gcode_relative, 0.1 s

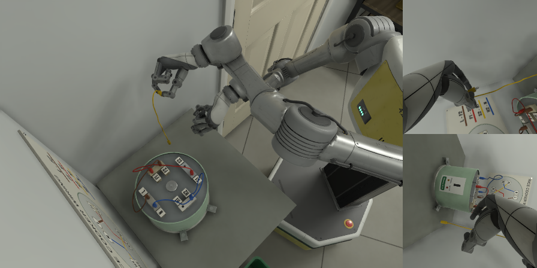R 626 -201 933, 80 -30 -53, 35 94 0, 22, tips 15 24 122, 17 78 124, 7 47 80, -11 43 71. L 716 -210 1114, 62 61 -49, -70 71 0, 0, tips 18 -40 122, 19 -62 123, 7 -49 67, -11 -47 60. Base. Camera 682 291 1820, -7 -44 -90, -98 21 -2

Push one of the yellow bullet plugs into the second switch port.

T1 G91 G1 X8.2 Y5.2 Z10.0 A0.0 B0.2 C-0.1 S22.6
T2 G91 G1 X0.3 Y-0.7 Z23.4 A0.0 B0.0 C0.0 S0.3
